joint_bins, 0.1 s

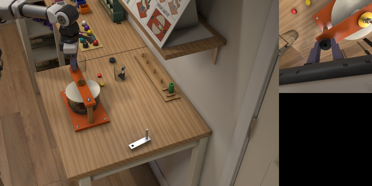R joints -84 92 76 133 79 99 150, 565 103 153, 0 0 -100, -34 -94 0, 27. Torso joints 664. Base. Camera 344 -1037 1028, 30 68 -67, 92 -40 2

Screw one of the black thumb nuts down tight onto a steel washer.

128 127 128 129 129 128 136 98 128 128 128 128
